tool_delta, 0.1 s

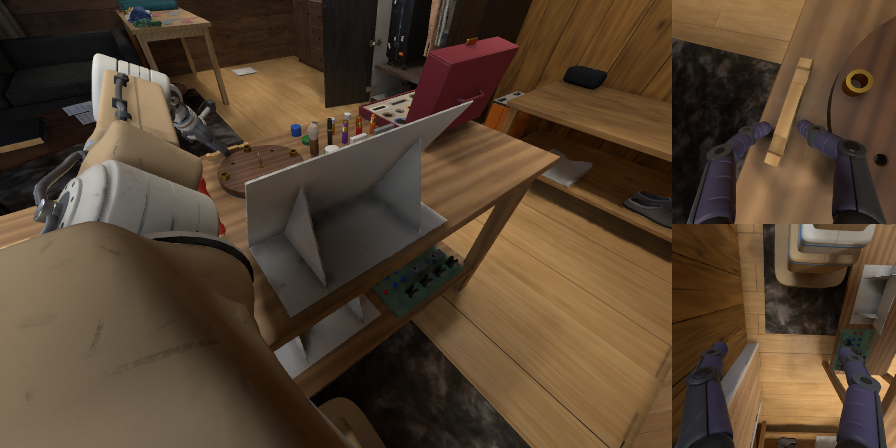R 372 233 -41, 0 100 0, -57 0 82, 126, tips 0 -74 146, 0 74 147. L -361 423 740, 15 85 51, 83 17 -53, 30, tips 0 24 146, 0 -23 147. Base. Head 55 45. Camera 444, 0 71 70, 100 0 0

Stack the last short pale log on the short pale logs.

R500500500i500500500 L498500502500500500499t500500500i500500500 B500500500
